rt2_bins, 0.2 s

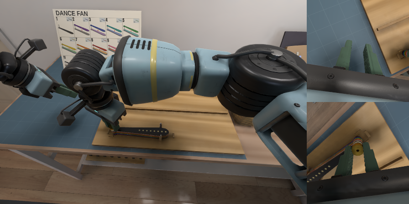R 423 150 62, 0 0 -100, 44 90 0, 21. L 507 301 123, 41 -30 -86, -58 -81 0, 24. Base. Camera 215 4 430, 65 4 -76, 6 -100 0

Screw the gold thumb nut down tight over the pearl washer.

0 128 127 128 128 129 42 218 128 128 128 128 128 128 200 128 128 128
